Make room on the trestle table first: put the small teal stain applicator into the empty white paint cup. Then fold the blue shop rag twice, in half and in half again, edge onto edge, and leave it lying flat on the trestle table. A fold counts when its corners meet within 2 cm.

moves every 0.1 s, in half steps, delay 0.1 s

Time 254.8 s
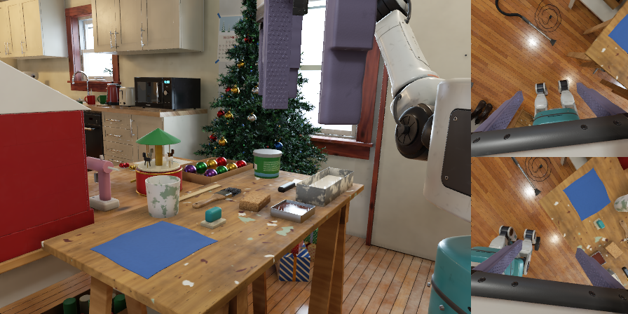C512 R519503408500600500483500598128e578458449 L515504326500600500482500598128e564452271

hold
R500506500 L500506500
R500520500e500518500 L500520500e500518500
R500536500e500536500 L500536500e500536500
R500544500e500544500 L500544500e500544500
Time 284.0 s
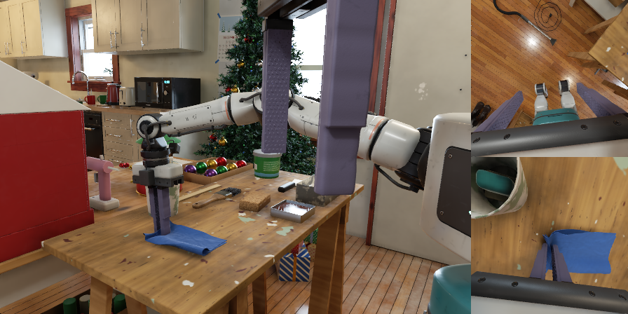C512 R458592462508600495584490447012e524510445 L515515326500600500482500598128e564463271

hold
R502506500500500500497
hold
hold
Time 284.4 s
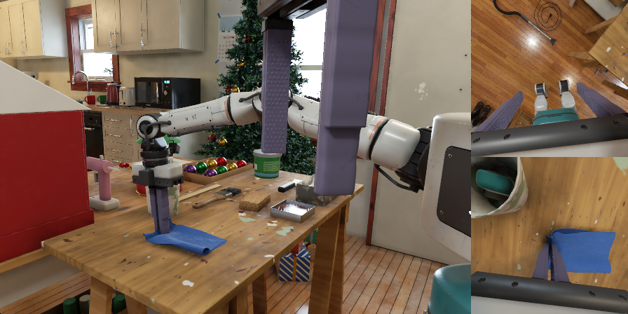C512 R458592462508600495584491447006e524510444 L515516326500600500482500598128e564463271

R502504500
R506494499505500505497
R509482498509500514500
R510472494512500519504
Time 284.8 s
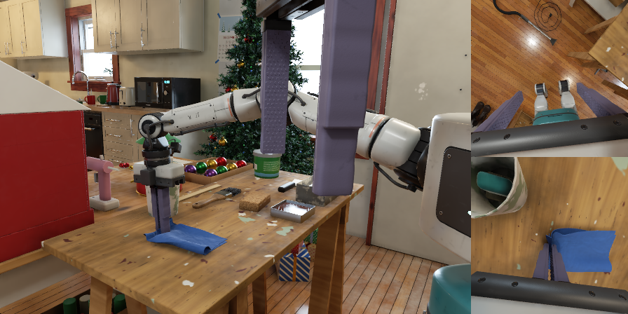C512 R459591462505600498584495447006e526508446 L515516326500600500482500598128e564463271

R508470494512500519500
R507472496510500517500
R507476496509500514500
R505486495
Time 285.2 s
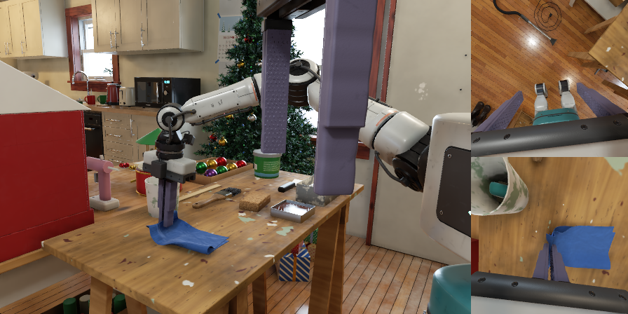C512 R461584460490599506584511447006e538497453 L515516326500600500482500598128e564463271

hold
R500500500
hold
hold
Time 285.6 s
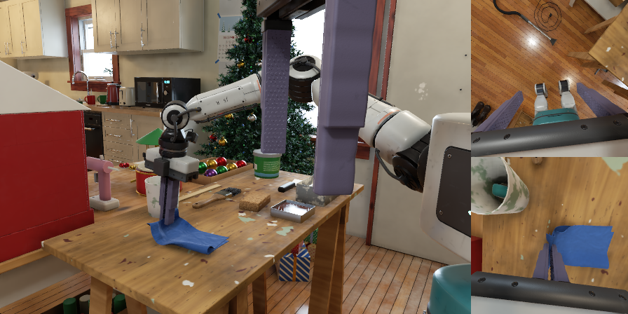C512 R461583460489599507584513447006e541495454 L515516326500600500482500598128e564463271

hold
R506492499506498512500
R513484497512498521500
R518478494513498525500
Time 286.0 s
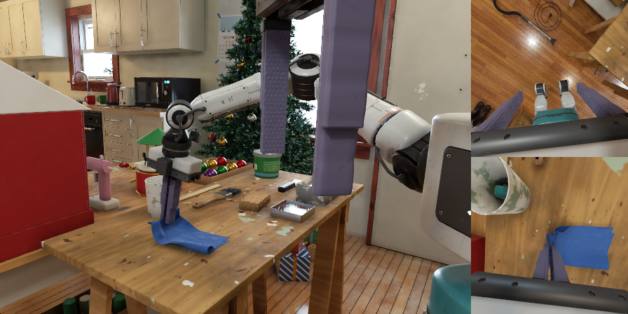C512 R462582460483598510583520448006e543494455 L515516326500600500482500598128e564463271

R518480494513496525500
R523482491513496525500
R527482488513496525500
R532482485515496524500e554454488
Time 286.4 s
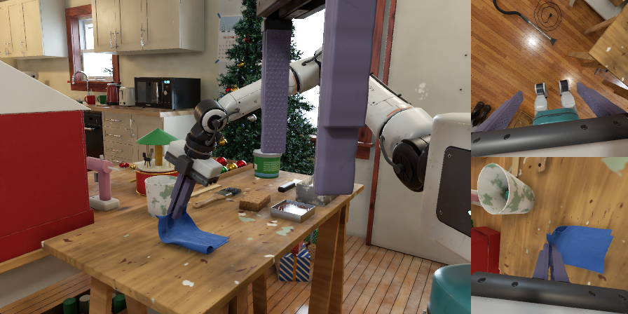C512 R467578458463591519578541453006e557487459 L515516326500600500482500598128e564463271

R539486484515496522500
R543494483515494522500
R545502482515494522500
R546512480517496524500
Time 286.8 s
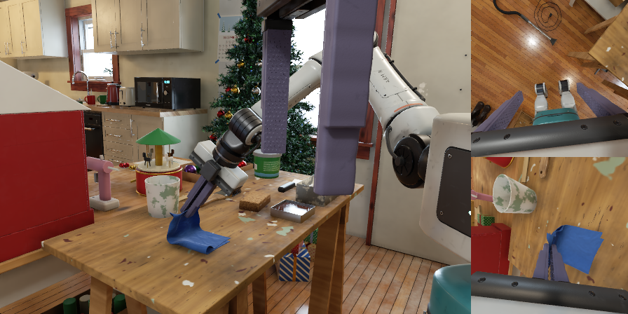C512 R475575455447580527571560463006e569479457 L515516326500600500482500598128e564463271

R544518479517496524500
R533520481512496517500
R522520487506498510500
R512514494503500505500
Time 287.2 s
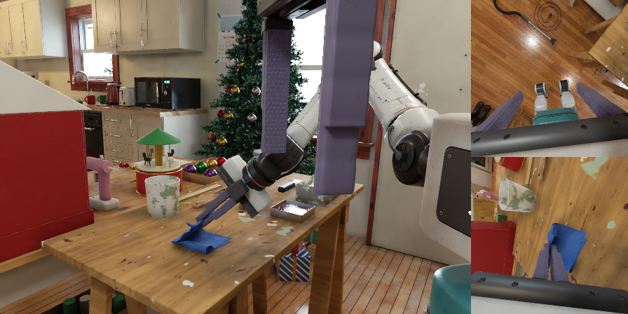C512 R484579450435568532562573471005e575485463 L515515326500600500482500598128e564463271

hold
hold
hold
hold
R509514498500500502500
